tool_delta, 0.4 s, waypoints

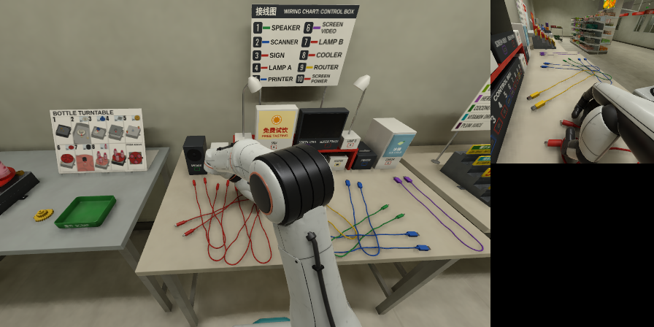R 93 604 590, 26 87 43, 86 0 -52, 11, tips 24 44 154, 25 90 156, 9 62 106, -14 57 94, -30 56 85. Base. Head -3 37. Camera 622, 0 60 80, 100 0 0

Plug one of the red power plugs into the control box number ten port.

R500507503500500500499t500500500i500500500m500500499r500500500l500500500 B500500500
